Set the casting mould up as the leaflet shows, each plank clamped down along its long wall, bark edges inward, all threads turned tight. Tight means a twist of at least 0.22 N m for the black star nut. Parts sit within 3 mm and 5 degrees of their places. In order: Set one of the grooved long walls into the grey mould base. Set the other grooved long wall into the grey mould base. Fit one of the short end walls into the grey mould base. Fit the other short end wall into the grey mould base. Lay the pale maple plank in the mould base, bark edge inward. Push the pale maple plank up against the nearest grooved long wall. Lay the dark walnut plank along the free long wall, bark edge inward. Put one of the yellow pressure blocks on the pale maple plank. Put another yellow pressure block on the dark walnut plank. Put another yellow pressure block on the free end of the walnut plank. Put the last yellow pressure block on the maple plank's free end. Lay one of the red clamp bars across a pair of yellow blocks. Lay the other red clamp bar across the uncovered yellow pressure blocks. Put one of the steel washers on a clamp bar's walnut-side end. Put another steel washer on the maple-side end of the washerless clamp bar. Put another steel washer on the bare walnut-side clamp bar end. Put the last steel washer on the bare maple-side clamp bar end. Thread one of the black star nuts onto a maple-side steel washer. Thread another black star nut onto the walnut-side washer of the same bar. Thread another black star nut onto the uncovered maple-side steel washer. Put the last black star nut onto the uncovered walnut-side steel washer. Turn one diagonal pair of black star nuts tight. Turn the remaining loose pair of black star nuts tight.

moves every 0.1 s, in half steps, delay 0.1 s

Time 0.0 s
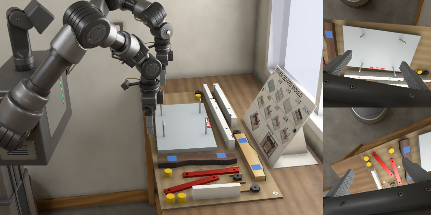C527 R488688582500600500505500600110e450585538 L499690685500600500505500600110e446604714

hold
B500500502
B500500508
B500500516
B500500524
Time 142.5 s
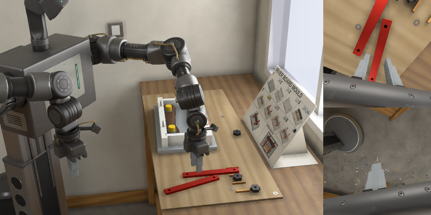C527 R431697522500600500563500422000e382608489 L526741586500600500538500407033e512648640

L488566491
L497536499497500499500
hold
L501500502
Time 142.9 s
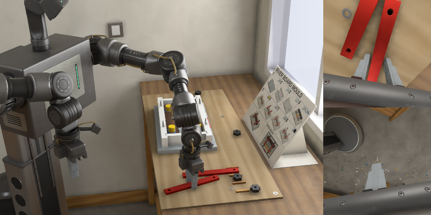C527 R431697522500600500563500422000e382608489 L523755583500600501538501407033e510658636

hold
hold
hold
hold
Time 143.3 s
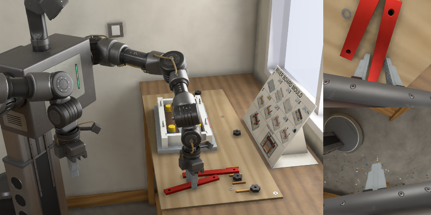C527 R431697522500600500563500422000e382608489 L523755584500600499538500407033e510658637

L500498500
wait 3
L500500500500500500466
hold
hold
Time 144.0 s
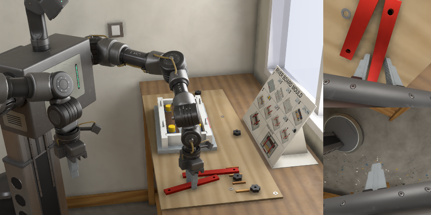C527 R431697522500600500563500422000e382608489 L523755583500600499538500408033e510658637

hold
hold
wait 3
L500470500
L501442506
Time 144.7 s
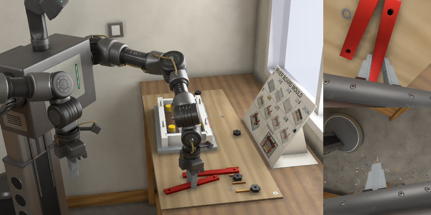C527 R431697522500600500563500422000e382608489 L523755583500600500538500407024e510658637

L505428539500504500500
L506438580503510501500e535442579
L511450610500514500500e540446607
L514460622500514500500
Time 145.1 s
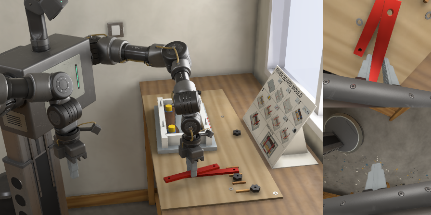C527 R431697521500600501563501422000e382608489 L523745588500600500536500407024e514649646

L512468627501514502500
L511466626501516502500
L512466623501516502500
L511466626500516500500
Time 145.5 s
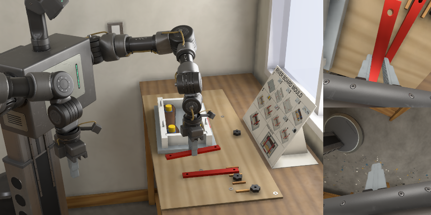C527 R431697522500600500563501422000e382608489 L526737614500600500526500403024e520641669

L512468623500514500500e494468615
L512468623500516500500e486472615
L511468621501516502500e480478616
L511468617501514502500e476486612
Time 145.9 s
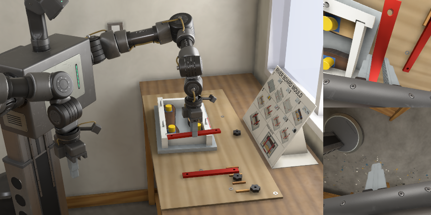C527 R431697522500600500563500422000e382608489 L529730639500600499515499401024e519635694

L510474599502512499500e475490591
L506482573502508499500e479494566
L504490542
L503494517501502502500
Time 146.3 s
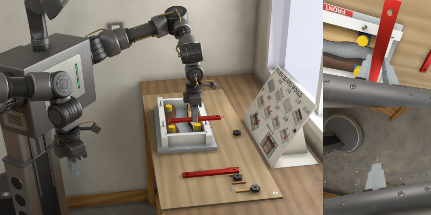C527 R431697522500600500563500422000e382608489 L530725658500600500507500400024e515634713

hold
hold
hold
hold
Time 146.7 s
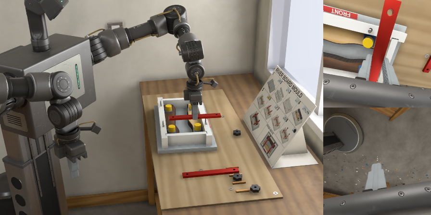C527 R431697522500600500563500422000e382608489 L531725661500600500506500400024e514633714

L475500517499500498500
L453502530
L445510537
L454518532
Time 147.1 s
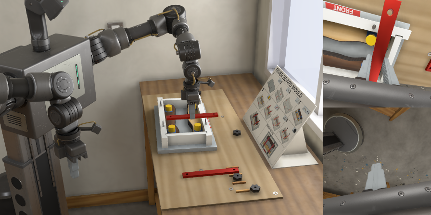C527 R431697522500600500563501422000e382608489 L527725663500600500506500400024e513634718

L470522520
L488518507
L500514500
L502512499
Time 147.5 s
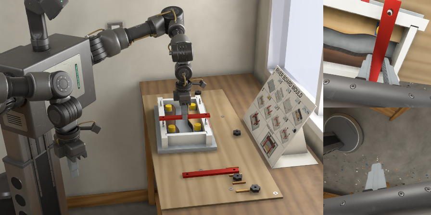C527 R431697522500600500563500422000e382608489 L520729668500600500506500400024e511637723

L499512498
L497512499
hold
hold
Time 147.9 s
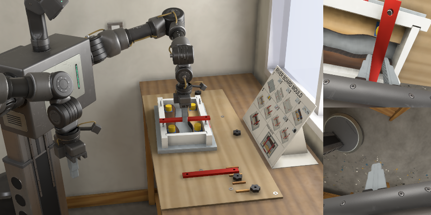C527 R431697522500600500563500422000e382608489 L520731667500600500506500400024e512638723

hold
L500498500
hold
L500506500
L500520500
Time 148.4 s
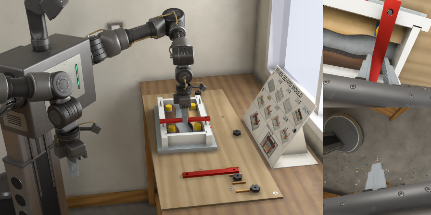C527 R431697522500600500563500422000e382608489 L520732667500600500506500400024e512639723

L500528500e505508492
L500526500
L500518500
hold
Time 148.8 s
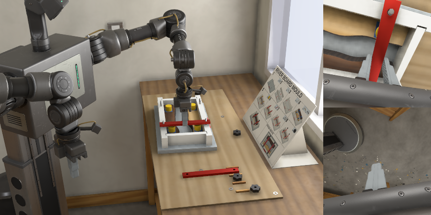C527 R431697522500600500563500422000e382608489 L520736667500600500506500400024e513640721

hold
hold
L500500500500500500510
L500500500500500500508
hold
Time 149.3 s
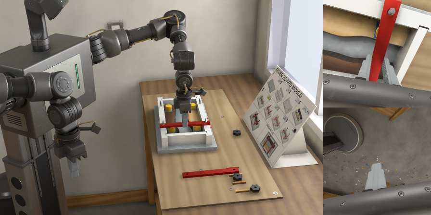C527 R431697522500600500563500422000e382608489 L520737667500600500506500400024e513641721

hold
hold
hold
L501472497
L506450487
